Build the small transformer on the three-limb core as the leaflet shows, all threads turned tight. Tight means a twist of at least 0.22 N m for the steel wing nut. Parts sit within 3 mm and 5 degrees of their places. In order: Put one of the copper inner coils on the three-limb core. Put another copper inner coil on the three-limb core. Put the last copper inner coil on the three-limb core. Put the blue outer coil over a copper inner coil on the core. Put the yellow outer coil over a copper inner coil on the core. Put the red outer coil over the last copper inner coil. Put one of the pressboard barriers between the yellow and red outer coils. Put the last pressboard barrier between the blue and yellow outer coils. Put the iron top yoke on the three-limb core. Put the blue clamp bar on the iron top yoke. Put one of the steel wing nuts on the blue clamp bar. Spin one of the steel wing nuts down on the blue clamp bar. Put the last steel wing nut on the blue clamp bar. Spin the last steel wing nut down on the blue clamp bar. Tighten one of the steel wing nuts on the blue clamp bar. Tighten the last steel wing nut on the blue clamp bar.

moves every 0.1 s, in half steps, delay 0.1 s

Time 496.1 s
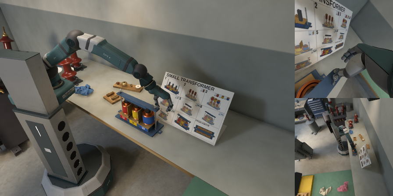C535 R515659451500600501593500464040t522520624i521576625m504575625e409575485

R504500510499494501500t470498496
R507492516t470498496
R508482517497494500500
R492466524499494499500t474498495
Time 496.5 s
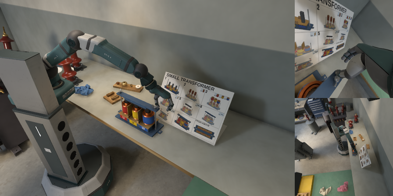C535 R516660453500600501594501466042t515519624i521576625m504575625e409575485

R469452537497492500500
R444460555499492501500t481497496
R431482573500490503500t505499502
R427498580500490503500t517500504
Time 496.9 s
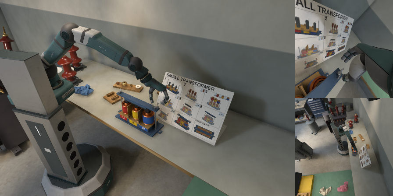C535 R507652463500600500596500470043t493517620i521576625m504575625e401564491

R420498578500490500500t518501504
R416498571500492500500t515501502
R414498569501492501500
R413500565500492503500
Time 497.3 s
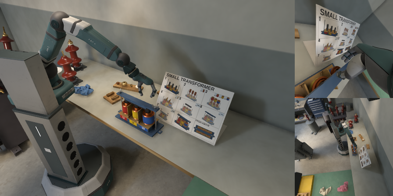C535 R492652476501600500597499476043t512518624i521576625m504575625e391555497

R412498561500492503500
R409498558501492501500
R409498558501492501500
R406500555501492501500
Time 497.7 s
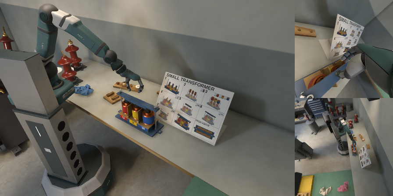C535 R473652489501600500598499482043t515518624i521576625m504575625e377547502

R408500551501492501500
R427510539501494501500
R455524525501496501500
R480534513
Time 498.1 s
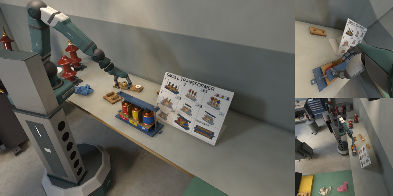C535 R456654498501600500599499487043t515518624i521576625m504575625e362542506

R494536505
R505526506500498500500
R514512512500496500500
R519502512
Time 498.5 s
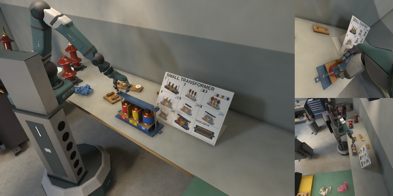C535 R456659499500600500599500488043t515518624i521576625m504575625e366543506

R521500508500498500500
R521500502
R521500496
R516500496t501505500
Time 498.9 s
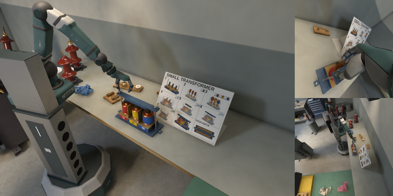C535 R459659500500600500599500489048t514513625i521576625m504575625e369544506

R511500498t501508500
Rt500511499
R504500499t500513499
Rt500515499
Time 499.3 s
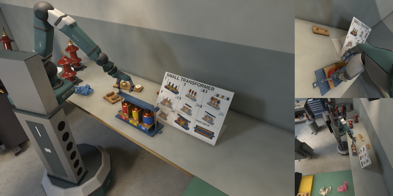C535 R461659500500600500599500489050t515510625i521576625m504575625e370544506

Rt500516499
Rt500517498
Rt500517498
Rt500517498
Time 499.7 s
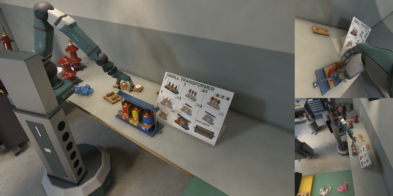C535 R460659500500600500599500489046t516514625i521576625m504575625e370544506

Rt499517497
Rt499517497
R509498497t499517497
R511498495500500500500
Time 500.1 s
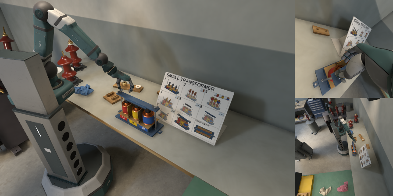C535 R460660500500600500599500489044t516517624i521576625m504575625e370544506

R513498491t498516497
R513498491500502500500
Rt495517497
R509498495
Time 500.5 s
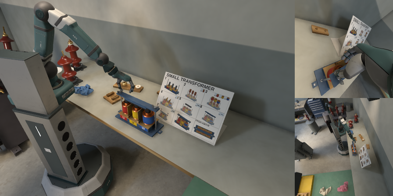C535 R461660499499600501599501488043t519517624i521576625m504575625e371544505

Rt493517497
Rt492516497
Rt491516497
Rt490516497
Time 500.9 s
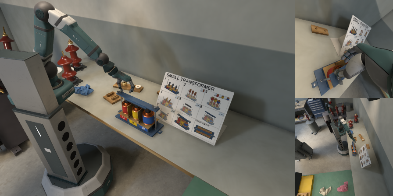C535 R461660499499600501599501488042t520518624i521576625m504575625e371544505

R509498495t489516497
R510498490499500499500
R512500486t487516496
R510500485499502499500t485516496
